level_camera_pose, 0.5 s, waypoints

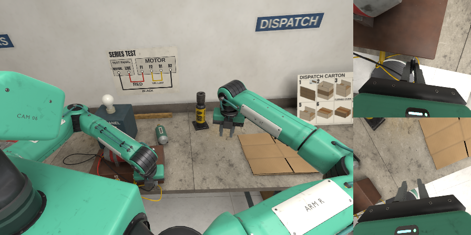R 173 501 581, 4 99 17, 97 0 -25, 28. L -139 664 476, 0 97 26, 100 0 4, 11. Base. Camera 720, -4 57 82, 100 6 0
R543625395504599517597500475028 L465666369500597526600500504011 B500500500

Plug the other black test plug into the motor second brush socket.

R543625395504599516597500475029 L465666371500597526600499504000
